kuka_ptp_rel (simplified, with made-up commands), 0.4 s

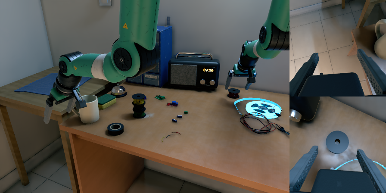R joints 31 0 74 2 -44 -4, 326 -390 62, 45 -24 -86, -48 -88 0, 80. L joints 30 0 84 0 -51 0, 344 398 103, 47 27 -84, 50 -87 0, 80. Torso joints 421. Base. Camera -446 395 500, 84 -35 -42, -39 -92 -3

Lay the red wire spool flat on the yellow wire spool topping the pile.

R: PTP_REL {A1 0.00, A2 -0.06, A3 0.32, A4 -0.01, A5 -0.27, A6 0.01}
L: PTP_REL {A1 0.00, A2 -0.04, A3 0.24, A4 0.00, A5 -0.21, A6 0.00}
SET_torso({t1 -1.9})
